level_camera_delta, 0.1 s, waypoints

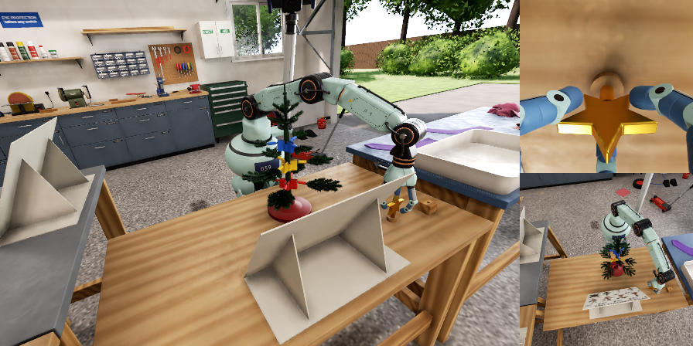R 417 476 668, 0 100 0, 100 0 -6, 44, tips 0 -30 146, 26 15 146, -26 15 146. Base. Camera 537, -4 43 90, 100 8 0

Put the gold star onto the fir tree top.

R500499500500500500488t500507501i495498501m505497501 B500499500
